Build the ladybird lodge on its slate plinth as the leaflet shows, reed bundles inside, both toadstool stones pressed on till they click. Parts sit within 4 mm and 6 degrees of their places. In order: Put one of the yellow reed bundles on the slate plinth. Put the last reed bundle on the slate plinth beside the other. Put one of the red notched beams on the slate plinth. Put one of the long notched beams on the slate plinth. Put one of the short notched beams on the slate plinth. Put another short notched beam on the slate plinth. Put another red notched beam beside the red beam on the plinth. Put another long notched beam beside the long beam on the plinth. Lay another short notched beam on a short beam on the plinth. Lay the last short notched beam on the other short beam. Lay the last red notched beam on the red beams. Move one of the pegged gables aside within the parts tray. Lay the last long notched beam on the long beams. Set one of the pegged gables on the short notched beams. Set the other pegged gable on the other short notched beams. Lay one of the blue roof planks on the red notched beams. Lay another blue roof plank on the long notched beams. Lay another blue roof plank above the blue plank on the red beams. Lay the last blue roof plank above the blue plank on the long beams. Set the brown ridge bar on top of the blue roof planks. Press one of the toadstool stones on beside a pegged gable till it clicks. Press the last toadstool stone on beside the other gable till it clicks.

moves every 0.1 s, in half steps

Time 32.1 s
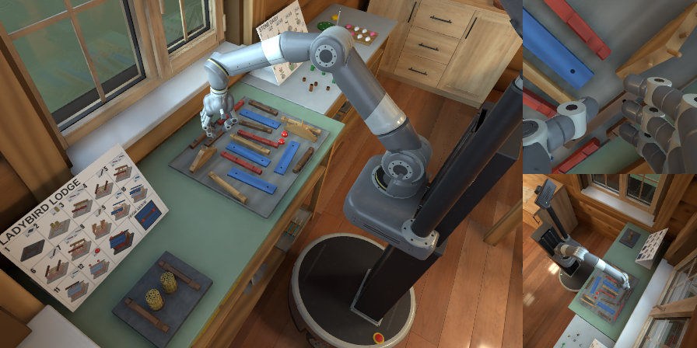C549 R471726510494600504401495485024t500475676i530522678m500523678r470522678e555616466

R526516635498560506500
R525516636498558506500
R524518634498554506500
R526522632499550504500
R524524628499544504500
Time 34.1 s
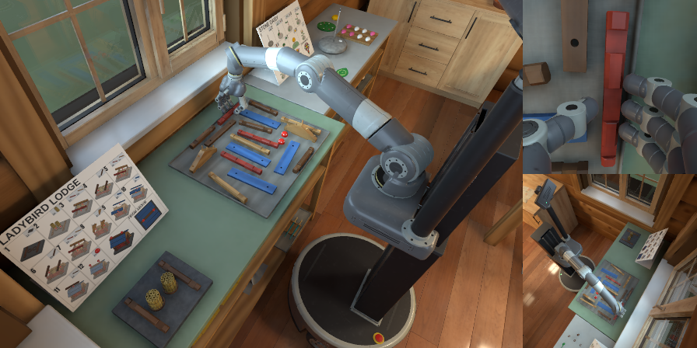C549 R480746564491599506415489552024t500475676i530522678m500523678r470522678e553651492

R505520496500500500500
R508510496
hold
hold
Rt500499501
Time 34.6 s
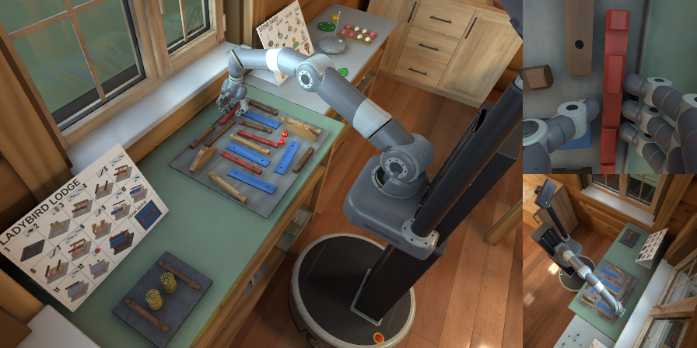C549 R481748564491599506415489552023t500476675i530522678m500523678r470522678e553651492

Rt500503500i500496500m500496500r500496500
hold
R500502500t500504500m500496500
R500502500t500504500i500496500m500496500r500496500
Rt500503499i500498499m500498499r500498499
Rt500513495i500493498m500493498r500493498
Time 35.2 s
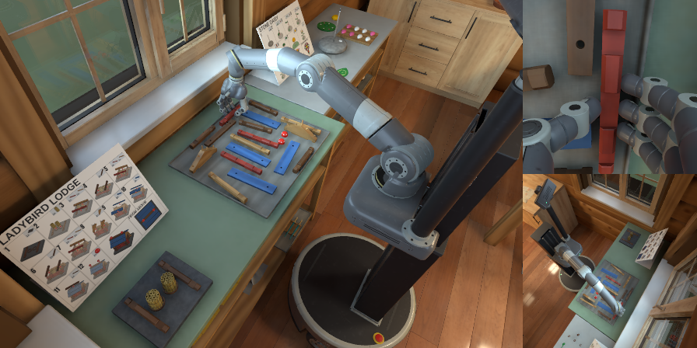C549 R481748564491599506415489552017t500478676i530519678m500519678r470519678e553651492

Rt500522490i500489496m500489496r500489496
Rt500525488i500488495m500488495r500488495
Ri500486495m500487495r500486495
Rm500486495
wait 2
R500488500
